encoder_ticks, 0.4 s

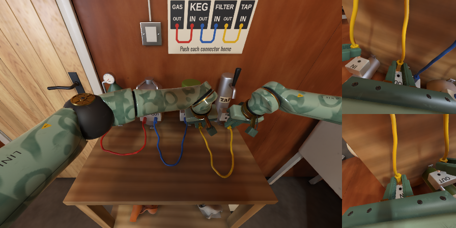R joints 106 53 -103 100 -119 67 -145, 599 -254 85, 41 16 -90, 0 98 18, 16. L joints 101 -9 -97 61 -128 79 -126, 601 -126 83, 39 -17 -90, 0 98 -18, 16. Torso joints 273. Base. Head 0 38. Camera 180 0 471, 79 0 -62, 0 -100 0
3254,2649,873,3181,693,2812,393,16,3195,1950,939,2738,597,2943,611,16,273,0,0,2048,2048,2479

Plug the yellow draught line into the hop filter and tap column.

3253,2646,874,3172,699,2811,385,0,3193,1952,939,2732,597,2940,609,0,273,0,0,2048,2048,2479
